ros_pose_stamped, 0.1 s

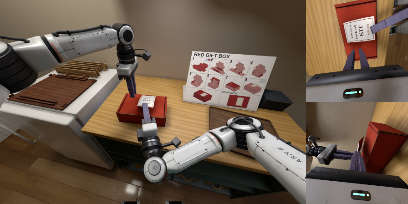R 483 36 115, 98 17 0, 0 0 -100, 0. L 565 102 127, 0 0 -100, -99 13 0, 18. Base. Head 0 43. Camera 152 0 458, 73 0 -69, 0 -100 0
right_pose: {position: {x: 0.4835, y: 0.0361, z: 0.1148}, orientation: {x: -0.540, y: 0.455, z: -0.454, w: 0.543}}
right_gripper: {position: 0.0003}
left_pose: {position: {x: 0.5650, y: 0.1018, z: 0.1270}, orientation: {x: 0.659, y: -0.752, z: 0.001, w: 0.001}}
left_gripper: {position: 0.0175}
base: {forward: 0.0000, left: 0.0000, turn_left: 0.000}
head: {pan: -0.001, tilt: 0.759}

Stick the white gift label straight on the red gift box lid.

right_pose: {position: {x: 0.4827, y: 0.0366, z: 0.1152}, orientation: {x: -0.541, y: 0.454, z: -0.453, w: 0.544}}
right_gripper: {position: 0.0000}
left_pose: {position: {x: 0.5651, y: 0.0998, z: 0.1260}, orientation: {x: 0.659, y: -0.752, z: -0.001, w: 0.004}}
base: {forward: 0.0002, left: 0.0000, turn_left: 0.000}
